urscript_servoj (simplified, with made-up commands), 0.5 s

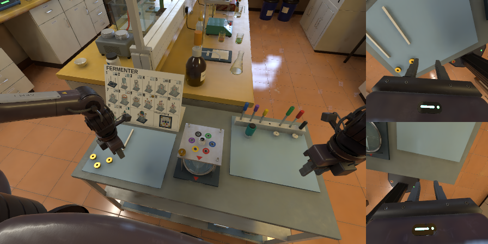R joints 120 59 -124 115 -76 10 122, 431 -279 272, 0 0 -100, 36 -93 0, 34. L joints 96 76 -124 107 -62 -7 -92, 383 382 124, 0 0 -100, -52 -85 0, 44. Torso joints 825. Base. Camera 128 23 750, 60 18 -78, 29 -96 0
right: servoj([2.0883, 1.0257, -2.1696, 2.0066, -1.3266, 0.1677, 2.1291])
right: rq_move(175)
left: servoj([1.6697, 1.3200, -2.1643, 1.8735, -1.0808, -0.1193, -1.6056])
left: rq_move(154)
set_torso([0.825])
set_base([0.000, 0.000, 0.0000])

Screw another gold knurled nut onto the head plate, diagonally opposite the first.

right: servoj([2.0879, 1.0251, -2.1697, 2.0058, -1.3266, 0.1678, 2.1289])
left: servoj([1.5315, 1.3818, -2.1497, 1.6826, -0.9500, -0.0763, -1.2374])
left: rq_move(147)
set_base([0.000, 0.000, -0.0001])
